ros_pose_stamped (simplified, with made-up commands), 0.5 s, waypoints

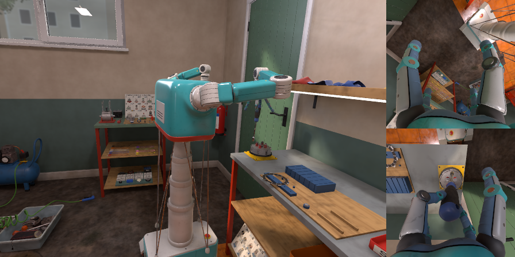R 450 -95 300, 2 0 -100, 79 61 2, 25, tips 0 -20 122, 75 0 122, 0 19 123, -85 0 118. L 299 363 330, 0 0 -100, 0 -100 0, 126, tips 0 73 123, 73 0 123, 0 -73 123, -73 0 123. Base. Camera -366 -1096 482, 36 90 -24, 93 -36 3
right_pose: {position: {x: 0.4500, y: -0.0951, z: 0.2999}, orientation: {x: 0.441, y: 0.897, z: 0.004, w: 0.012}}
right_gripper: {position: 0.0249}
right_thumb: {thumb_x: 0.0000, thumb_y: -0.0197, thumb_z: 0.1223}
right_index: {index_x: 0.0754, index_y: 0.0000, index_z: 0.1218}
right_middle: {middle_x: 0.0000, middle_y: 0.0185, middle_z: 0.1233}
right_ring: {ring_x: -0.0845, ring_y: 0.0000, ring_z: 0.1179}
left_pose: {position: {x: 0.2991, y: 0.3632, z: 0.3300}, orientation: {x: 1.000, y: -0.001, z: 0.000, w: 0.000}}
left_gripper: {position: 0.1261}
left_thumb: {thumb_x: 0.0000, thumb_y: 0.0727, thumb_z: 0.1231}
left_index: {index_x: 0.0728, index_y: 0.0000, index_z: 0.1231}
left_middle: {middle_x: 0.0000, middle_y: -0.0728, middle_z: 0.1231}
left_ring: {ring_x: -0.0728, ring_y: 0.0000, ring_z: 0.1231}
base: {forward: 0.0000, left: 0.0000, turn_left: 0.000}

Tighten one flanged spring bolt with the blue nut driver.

right_pose: {position: {x: 0.4779, y: -0.1121, z: 0.2929}, orientation: {x: 0.441, y: 0.897, z: -0.005, w: 0.030}}
right_gripper: {position: 0.0103}
right_thumb: {thumb_x: 0.0000, thumb_y: 0.0113, thumb_z: 0.1002}
right_index: {index_x: 0.0755, index_y: 0.0000, index_z: 0.1217}
right_middle: {middle_x: 0.0000, middle_y: -0.0254, middle_z: 0.0823}
right_ring: {ring_x: -0.0847, ring_y: 0.0000, ring_z: 0.1179}
left_pose: {position: {x: 0.2990, y: 0.3631, z: 0.3300}, orientation: {x: 1.000, y: -0.001, z: 0.000, w: 0.000}}
